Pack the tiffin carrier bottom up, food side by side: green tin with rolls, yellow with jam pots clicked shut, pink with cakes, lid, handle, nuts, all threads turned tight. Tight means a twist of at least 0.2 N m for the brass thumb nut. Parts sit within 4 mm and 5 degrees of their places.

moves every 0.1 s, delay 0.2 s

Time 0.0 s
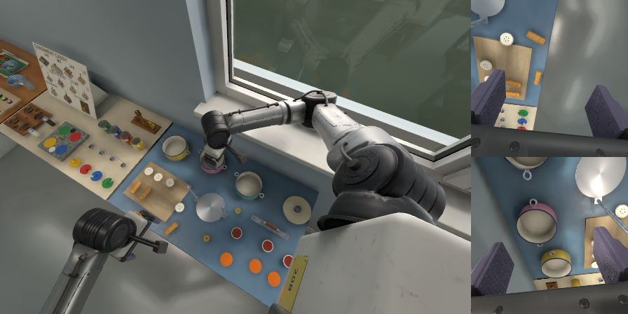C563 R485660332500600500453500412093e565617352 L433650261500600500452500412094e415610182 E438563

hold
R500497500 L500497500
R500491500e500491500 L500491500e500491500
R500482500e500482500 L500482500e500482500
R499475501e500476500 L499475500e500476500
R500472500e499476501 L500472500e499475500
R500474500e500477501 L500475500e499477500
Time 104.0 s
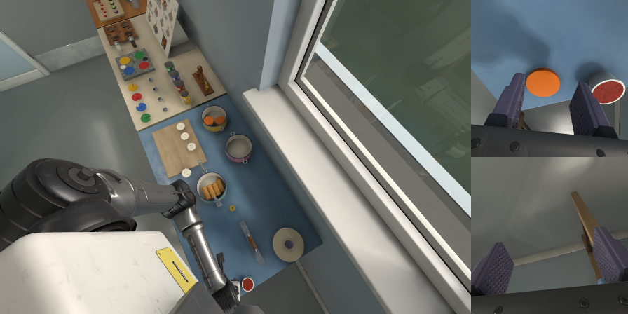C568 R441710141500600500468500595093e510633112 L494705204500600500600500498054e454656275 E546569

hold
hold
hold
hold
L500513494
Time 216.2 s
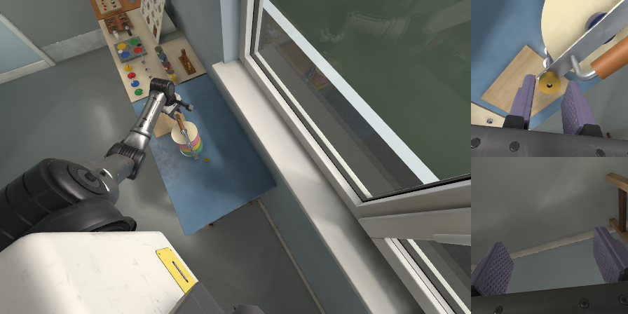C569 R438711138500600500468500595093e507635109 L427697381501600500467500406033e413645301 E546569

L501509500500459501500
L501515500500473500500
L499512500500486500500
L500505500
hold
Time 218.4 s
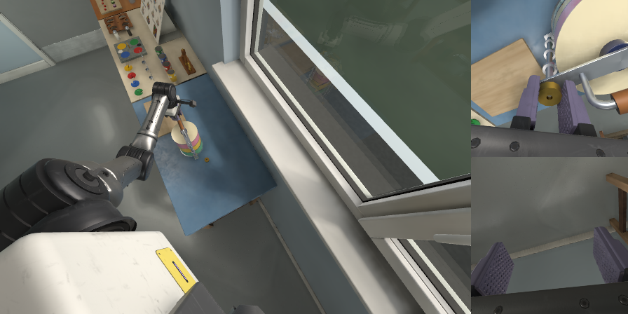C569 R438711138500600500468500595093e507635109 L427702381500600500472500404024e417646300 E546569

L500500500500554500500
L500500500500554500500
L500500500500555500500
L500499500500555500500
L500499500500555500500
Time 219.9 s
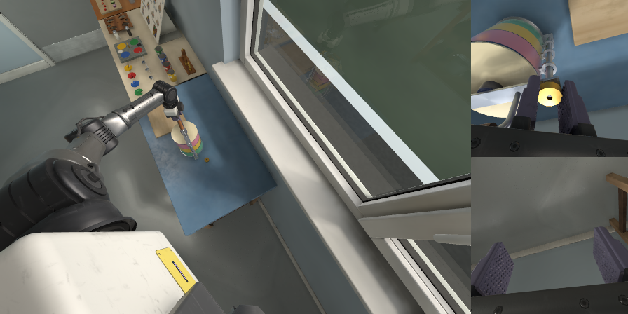C569 R438711138500600500468500595093e507635109 L427702381500600500518500598024e392626313 E546569

L500499500500555500500
L500499500500555500500
L500499500500555500500
L500499500500555500500
L500499500500551500510
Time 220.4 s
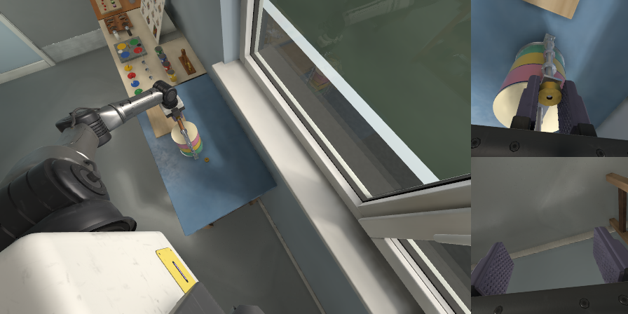C569 R438711138500600500468500595093e507635109 L427702381500600500592500539024e390620317 E546569

L500499500500533500509
hold
hold
hold
hold
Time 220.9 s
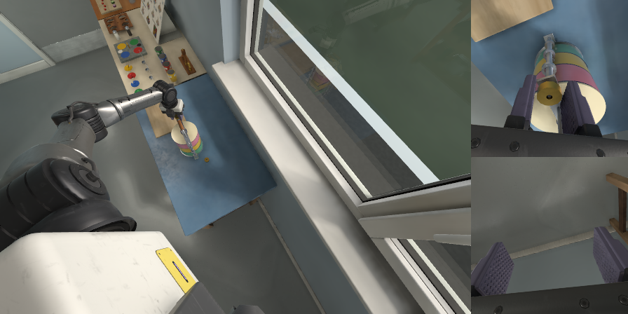C569 R438711138500600500468500595093e507635109 L427702381500600500600500491033e390617319 E546569

L500499500500499500500
L500491500500492500500
L500484500500482500500
L499487501500466500500e496500496
L500496500500453500500e500508493
L501501499499446500500e504512493
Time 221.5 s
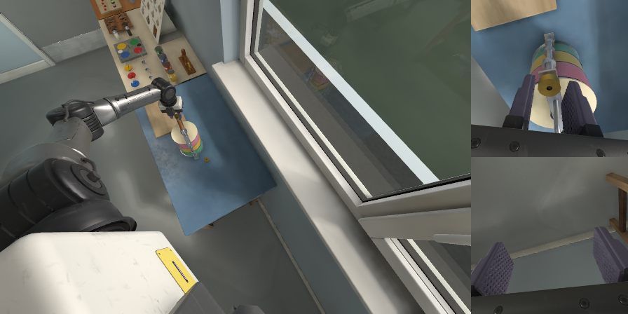C569 R437711138500600500468500595093e507634109 L427697381500600501599500517033e387616319 E546569

L500501500500444500500
L499500501500444500500
L500500499500444500500
L500500500500444500500
L500500500500444500500
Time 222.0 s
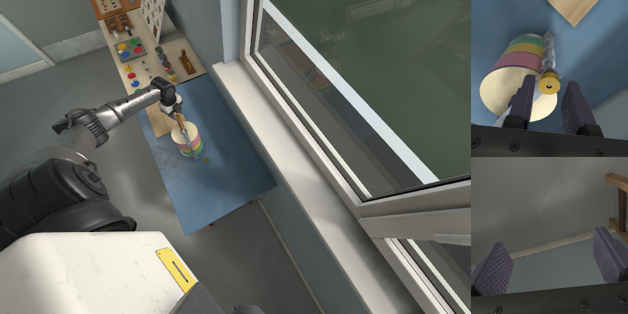C569 R438712138500600500468500595093e507635109 L427697381500600500540500592033e389622315 E546569

L500500500500444500500
L500500500500445500500
L500500500500445500500e510516490
L500500500500444500500
L501501499500444500500
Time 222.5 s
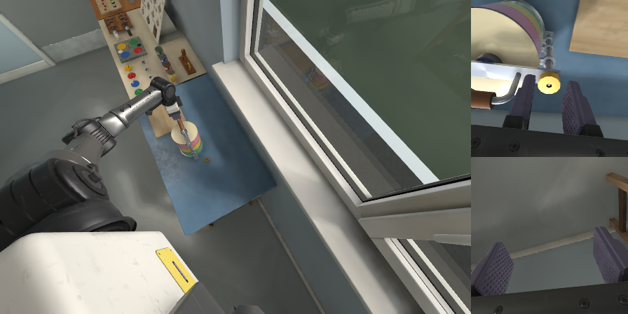C569 R438712138500600500468500595093e507635109 L427697381500600500453500588033e392627311 E546569

L500501500500445500500
L500500500500445500500
L500500500500444500500
L501500500500444500500
L500500500499444500500
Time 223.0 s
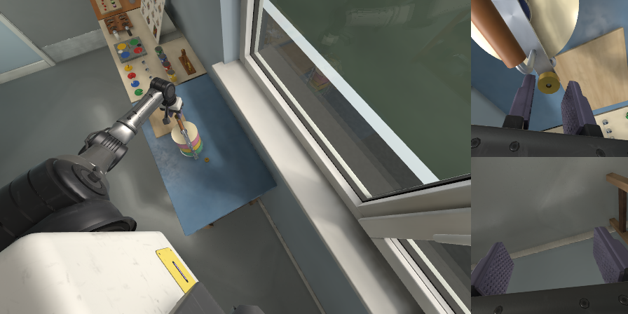C569 R438712138500600500468500595093e507635109 L427697381500600500400500498033e399637305 E546569

L500500500500445500500
L500500500500445501500
L500501500500444501500
L501500501500444500500
L500500500500444500500
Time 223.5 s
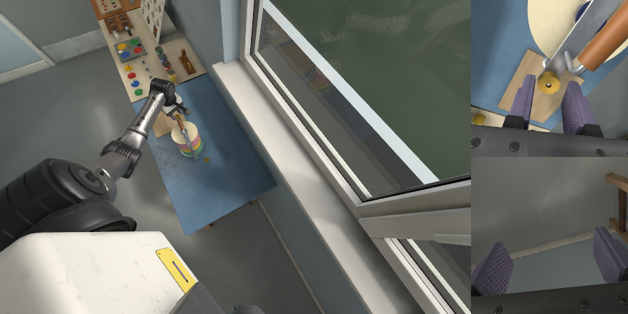C569 R438712138500600500468500595093e507635109 L427697381500600500439500420033e407643302 E546569

L500500500500445500500
L500500500500445500500
L500501500500447501500
L500509500500458501500
L501516500500473501500
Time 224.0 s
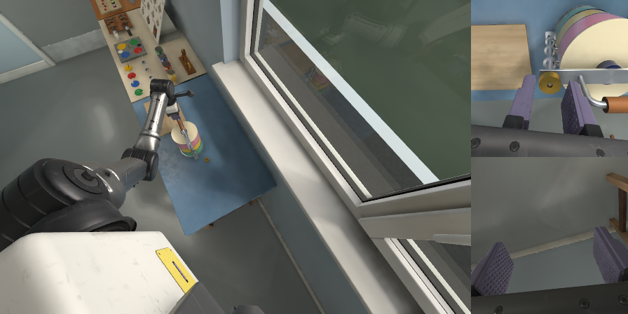C569 R438712138500600500468500595093e507635109 L427697381501600500534500406033e421648300 E546569

L501512500500487500500
L500504500
hold
L500500500500500500496
L500500500
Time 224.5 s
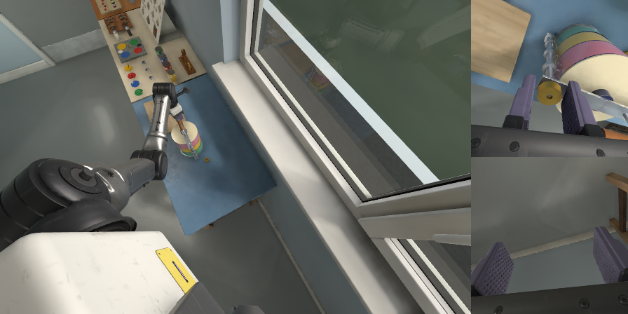C569 R437712138500600500468500595093e507635109 L427702381500600500564500423033e428649300 E546569

hold
hold
L500500500500500500496
hold
L500500500500500500496
hold
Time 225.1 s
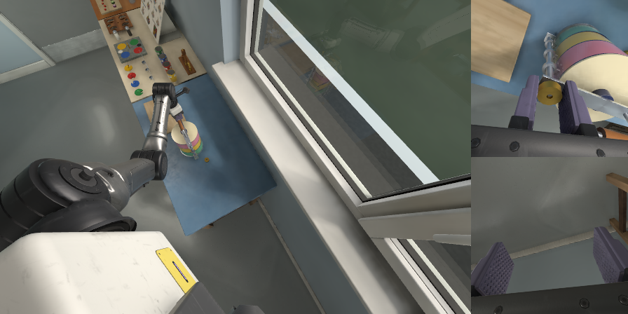C569 R438712138500600500468500595093e507635109 L427702381500600500564500424027e428649300 E546569

L500500500500500500496
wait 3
L500500500500524500500
L500500500500547500500
L500500500500557500500e470494502
L500500500500558500500
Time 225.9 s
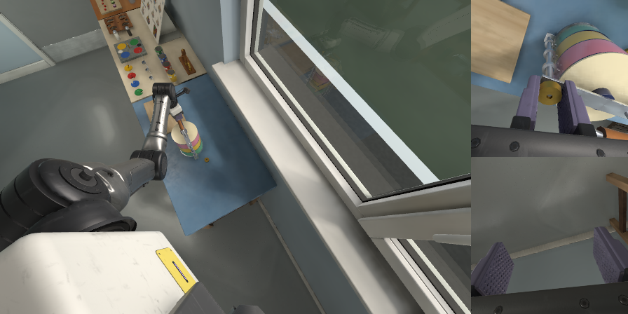C569 R438712138500600500468500595093e507635109 L427702381500600500546500411024e424648300 E546569

L500500500500558500500
L500500500500558500500
L500500500500558500500
L500500500500558500500
L500500500500558500500
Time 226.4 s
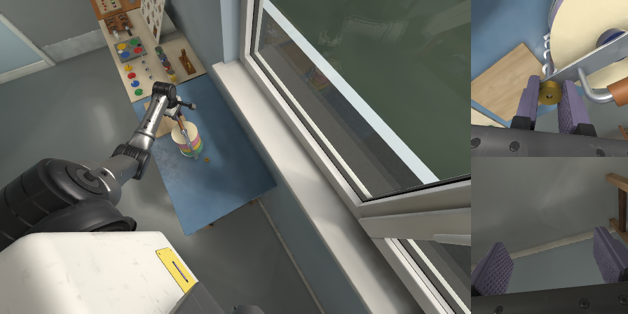C569 R438711138500600500468500595093e507635109 L427702381500600500457500410024e413645301 E546569

L500500500500558500500
L500500500500558500500
L500500500500558500500
L500500500500558500500
L500500500500558500500
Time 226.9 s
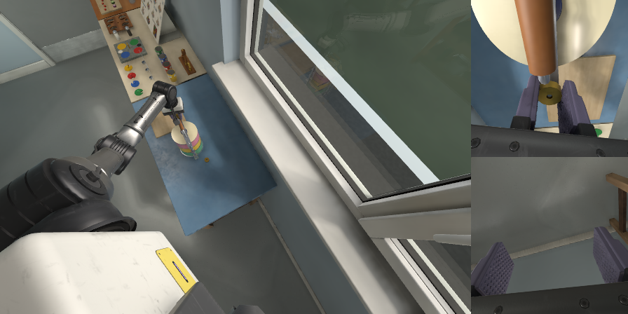C569 R437712138500600500468500595093e507635109 L427702381500600500400500492024e402638305 E546569

L500500500500558500500
L500500500500558500500
L500500500500558500500
L500500500500558500500
L500499500500558500500
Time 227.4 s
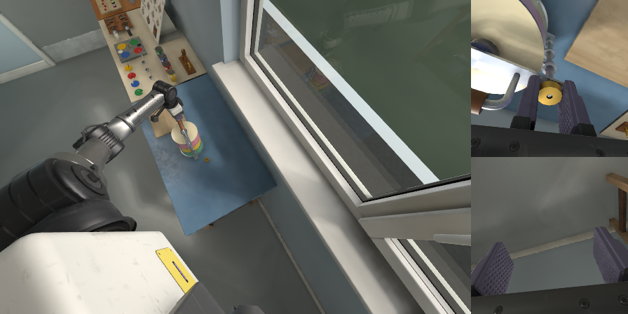C569 R437712138500600500468500595093e507635109 L427702381500600500452500588024e394629311 E546569

L500499500500558500500
L500499500500558500500
L500499500500558500500
L500499500500558500500
L500499500500558500500
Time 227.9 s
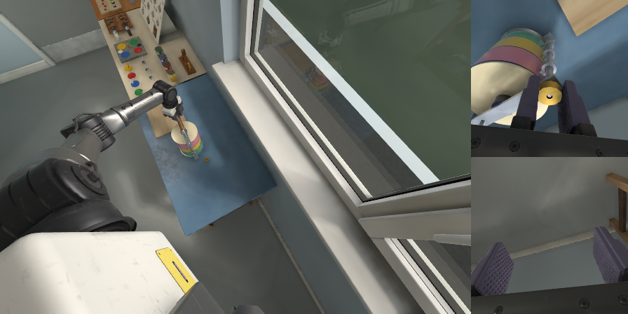C569 R438711138500600500468500595093e507635109 L427702381500600500551500586024e391623316 E546569

L500499500500558500500
L500499500500554500510
L500499500500535500509
L500499500500514500500
hold
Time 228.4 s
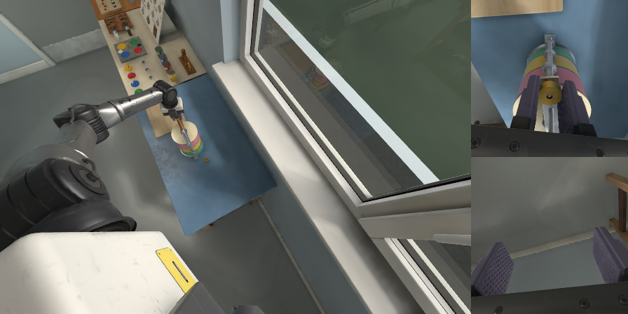C569 R438711138500600500468500595093e507635109 L427702381500600500600500504024e390618319 E546569

hold
L500500500500500500500
L500499500500499500500
L500492500500492500500
L500485500500482500500
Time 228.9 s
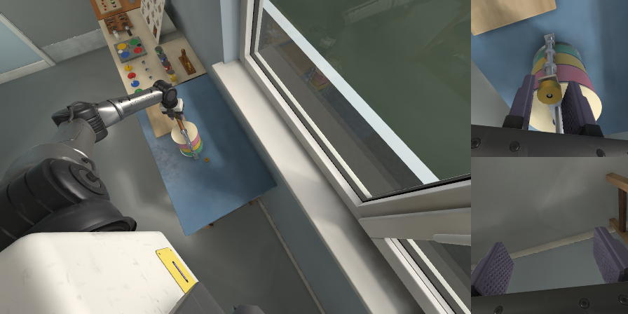C569 R438712138500600500468500595093e507635109 L427702381500600500600500499033e390617319 E546569

L499487501500466500500
L499495500500453500500e499507493
L500500499500446500500
L500501499500444500500
L500500501500444500500
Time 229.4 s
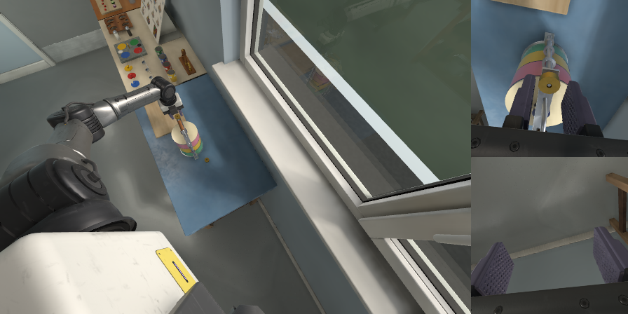C569 R438712138500600500468500595093e507635109 L427697381500600500581500559033e388618317 E546569

L500500500500444500500
L500500500500444500500
L500500500500444500500
L500500500500444500500
L500501499500444500500
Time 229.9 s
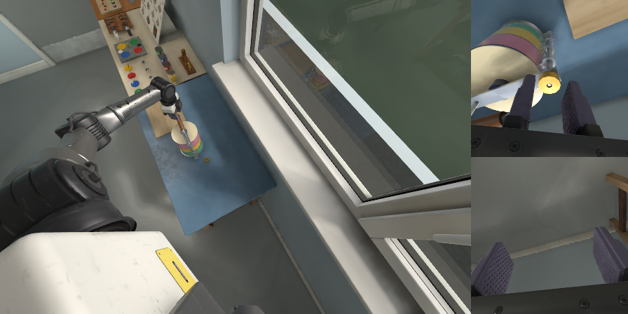C569 R438712138500600500468500595093e507635109 L427697381500600500493500600033e390624313 E546569

L500501499500445500500e510517490
L501500500500445500500
L501500500499444500500
L500500500500444500500
L500500500500444500500
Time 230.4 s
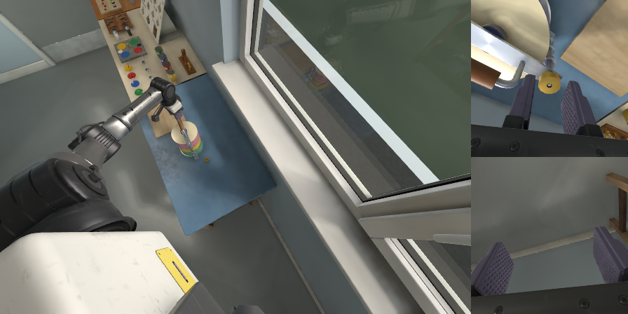C569 R438712138500600500468500595093e507635109 L427697381500600500412500548033e395632308 E546569

L500500500500445500500
L500500501500445500500
L500500500500444501500
L500500500500444501500
L501500500500445500500
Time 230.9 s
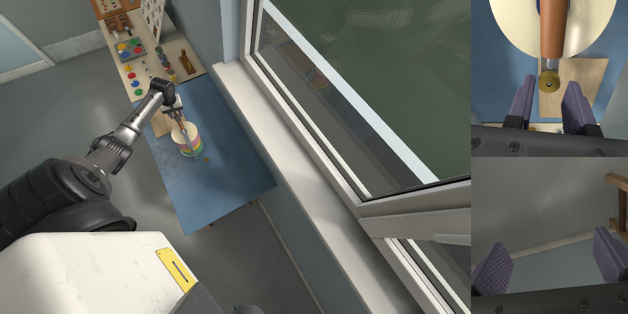C569 R437712138500600500468500595093e507635109 L427697381500600500412500452033e403640304 E546569

L500501500500445500500
L500501500500445500500
L500500500500444500500
L500500500500444500500
L500500500500444500500
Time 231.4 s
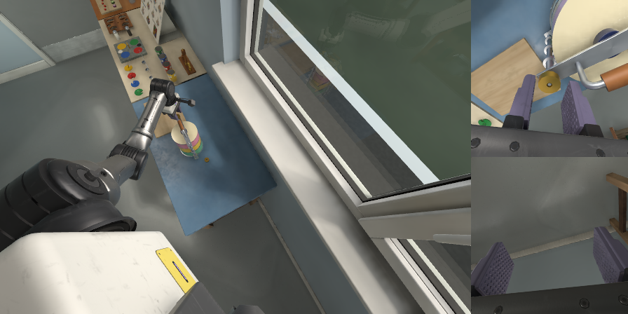C569 R438712138500600500468500595093e507635109 L427697381501600500493500400033e415646300 E546569

L500502500500447501500
L501508500500459501500
L501515500500473501500
L500513500500487500500
hold
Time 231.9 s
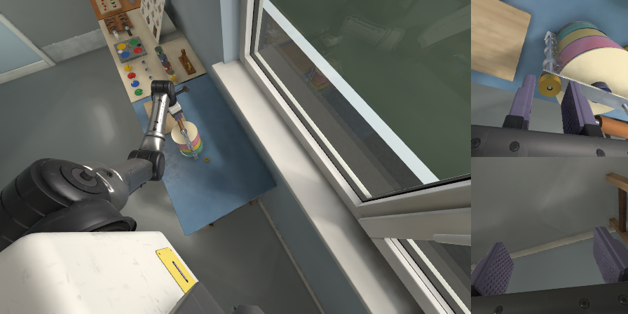C569 R438712138500600500468500595093e507635109 L427701381500600500567500426033e427649299 E546569

hold
L500499500500500500496
hold
L500500500
hold
L500500500500500500496
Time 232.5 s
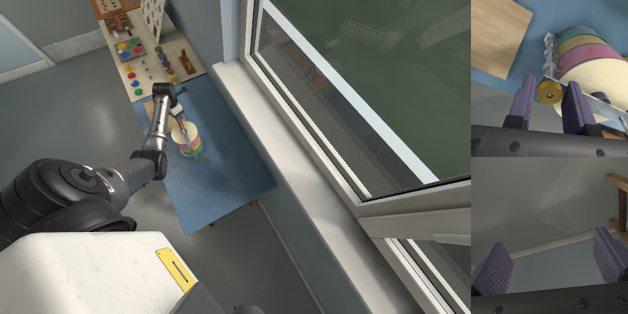C569 R438712138500600500468500595093e507635109 L427702381500600500570500429032e428649300 E546569

L500500500
L500500500500500500496
hold
L500500500500500500496
hold
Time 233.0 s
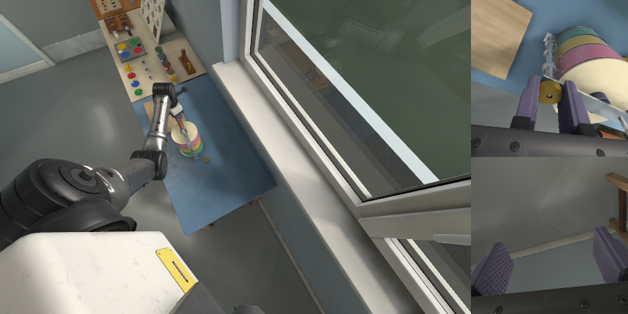C569 R438712138500600500468500595093e507635109 L427702381501600500570500429024e428649300 E546569

hold
L500500500500523500500
L500500500500547500500e475496501
L500500500500558500500
L500500500500558500500
L500500500500558500500
L500500500500558500500
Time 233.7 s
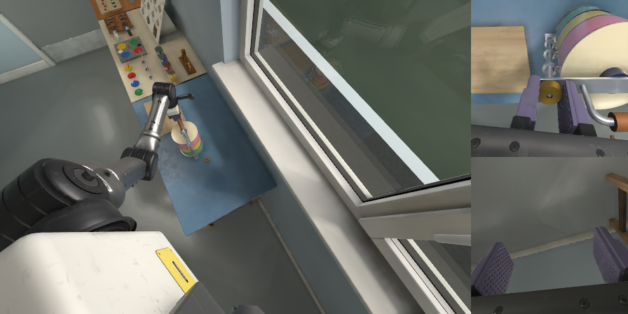C569 R438711138500600500468500595093e507635109 L427702381500600500504500400024e418647300 E546569

L500500500500558500500
L500500500500558500500
L500500500500558500500
L500500500500558500500
L500500500500558500500
